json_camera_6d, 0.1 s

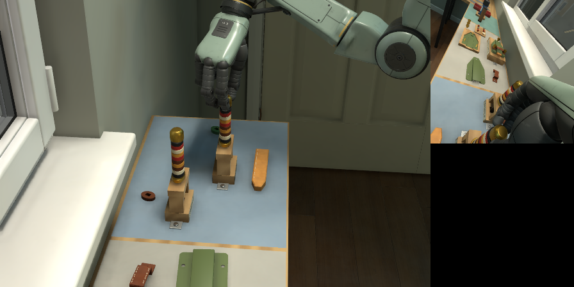R 21 -94 1296, 0 84 54, -53 46 -71, 20, tips 20 36 149, 31 75 150, 8 75 150, -13 49 79. Camera 813, 0 -84 -54
{"arm": {"position": [0.021, -0.094, 1.296], "rotation": [0.846, 0.287, -0.449, -0.533, 0.456, -0.713], "gripper": 0.020, "thumb": [0.020, 0.036, 0.149], "index": [0.031, 0.075, 0.150], "middle": [0.008, 0.075, 0.150], "ring": [-0.013, 0.049, 0.079]}}

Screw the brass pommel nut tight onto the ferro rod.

{"arm": {"position": [0.022, -0.094, 1.295], "rotation": [0.771, 0.343, -0.536, -0.636, 0.416, -0.650], "gripper": 0.002, "thumb": [0.021, 0.051, 0.144], "index": [0.030, 0.069, 0.148], "middle": [0.007, 0.069, 0.147], "ring": [-0.013, 0.049, 0.075]}}
